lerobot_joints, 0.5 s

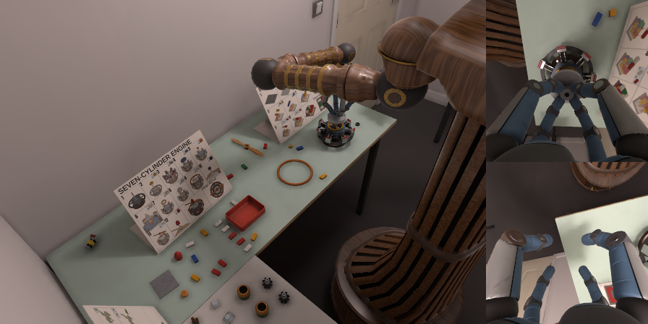R joints 75 66 -106 123 61 -90 6, 516 -322 927, 0 0 -100, 71 70 0, 83, tips 0 -51 178, 52 0 179, 0 51 178, -52 0 179. L joints 26 80 -105 113 75 -81 -29, 537 -9 971, 0 1 -100, 48 88 1, 22, tips 0 22 178, 22 0 179, 0 -20 178, -20 0 179. Torso joints 445. Base. Camera -408 981 1965, 64 -32 -70, -52 -85 -9
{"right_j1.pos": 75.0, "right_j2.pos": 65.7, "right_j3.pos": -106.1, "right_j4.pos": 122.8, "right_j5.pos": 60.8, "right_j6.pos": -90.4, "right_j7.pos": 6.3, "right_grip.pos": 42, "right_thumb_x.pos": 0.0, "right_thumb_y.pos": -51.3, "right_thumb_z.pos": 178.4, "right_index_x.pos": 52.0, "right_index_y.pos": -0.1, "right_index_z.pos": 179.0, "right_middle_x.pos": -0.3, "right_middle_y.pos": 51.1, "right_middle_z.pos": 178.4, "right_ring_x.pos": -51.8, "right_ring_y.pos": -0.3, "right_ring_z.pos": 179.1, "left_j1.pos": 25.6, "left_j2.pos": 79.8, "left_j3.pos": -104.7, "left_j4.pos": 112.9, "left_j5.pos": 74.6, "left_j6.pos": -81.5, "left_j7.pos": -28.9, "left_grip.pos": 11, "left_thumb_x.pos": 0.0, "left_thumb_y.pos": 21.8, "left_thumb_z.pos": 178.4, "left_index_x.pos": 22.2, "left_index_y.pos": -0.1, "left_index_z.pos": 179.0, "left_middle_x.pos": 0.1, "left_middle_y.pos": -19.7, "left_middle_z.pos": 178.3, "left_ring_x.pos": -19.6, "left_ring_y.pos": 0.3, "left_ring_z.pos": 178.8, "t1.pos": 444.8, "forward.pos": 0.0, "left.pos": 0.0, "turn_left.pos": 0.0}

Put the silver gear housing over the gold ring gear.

{"right_j1.pos": 75.0, "right_j2.pos": 65.7, "right_j3.pos": -106.1, "right_j4.pos": 122.8, "right_j5.pos": 60.8, "right_j6.pos": -90.4, "right_j7.pos": 6.3, "right_grip.pos": 42, "right_thumb_x.pos": 0.0, "right_thumb_y.pos": -50.8, "right_thumb_z.pos": 178.3, "right_index_x.pos": 51.9, "right_index_y.pos": -0.1, "right_index_z.pos": 179.1, "right_middle_x.pos": -0.3, "right_middle_y.pos": 50.4, "right_middle_z.pos": 178.3, "right_ring_x.pos": -51.7, "right_ring_y.pos": -0.3, "right_ring_z.pos": 179.2, "left_j1.pos": 25.2, "left_j2.pos": 78.6, "left_j3.pos": -106.8, "left_j4.pos": 111.6, "left_j5.pos": 72.8, "left_j6.pos": -79.7, "left_j7.pos": -29.0, "left_grip.pos": 4, "left_thumb_x.pos": 1.0, "left_thumb_y.pos": 7.9, "left_thumb_z.pos": 170.5, "left_index_x.pos": 0.5, "left_index_y.pos": 1.6, "left_index_z.pos": 166.7, "left_middle_x.pos": 2.4, "left_middle_y.pos": -3.1, "left_middle_z.pos": 168.8, "left_ring_x.pos": -4.4, "left_ring_y.pos": 1.1, "left_ring_z.pos": 170.7, "t1.pos": 444.5, "forward.pos": 0.1, "left.pos": 0.0, "turn_left.pos": 0.0}
